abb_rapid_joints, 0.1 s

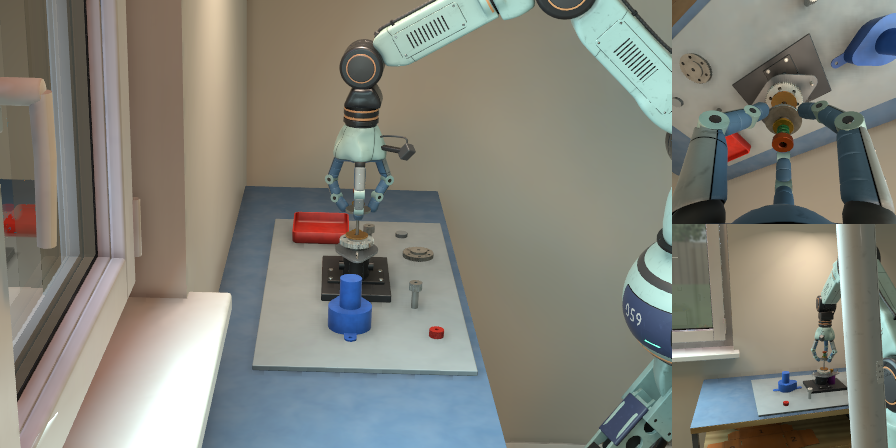R joints 24 30 82 4 59 -36, 499 -228 152, -1 0 -100, 99 17 -1, 39, tips 0 -28 146, 23 13 146, -24 13 146. Torso joints 241. Base. Camera 1174 1484 781, -33 -88 -34, -94 34 3
MoveAbsJ [24.1,30.4,82.3,4.1,59.0,-35.6], vmax, fine, tool0;
g_MoveTo 38.7;
Set_thumb [0.0,-27.7,146.1];
Set_index [23.0,13.3,146.1];
Set_middle [-24.5,13.3,145.9];
Set_torso [240.8];
Set_base [0.0,0.0,0.0];

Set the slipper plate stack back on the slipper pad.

MoveAbsJ [24.1,30.6,82.5,4.1,58.6,-35.7], vmax, fine, tool0;
g_MoveTo 23.7;
Set_thumb [0.0,-19.7,143.3];
Set_index [13.2,7.4,142.1];
Set_middle [-15.0,7.8,142.4];
Set_base [-0.1,0.1,0.0];
